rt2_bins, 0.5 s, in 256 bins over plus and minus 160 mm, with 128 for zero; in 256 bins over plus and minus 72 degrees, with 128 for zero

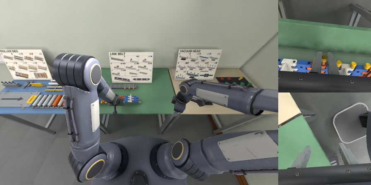R 321 -233 191, 0 0 -100, -93 37 0, 67. L 430 165 62, 34 1 -94, -2 100 0, 12. Base. Head 0 53. Camera 47 -1 740, 60 0 -80, 0 -100 0

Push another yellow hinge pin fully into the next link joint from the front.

0 128 128 128 128 128 128 101 138 128 128 128 128 128 255 128 128 128 128 128
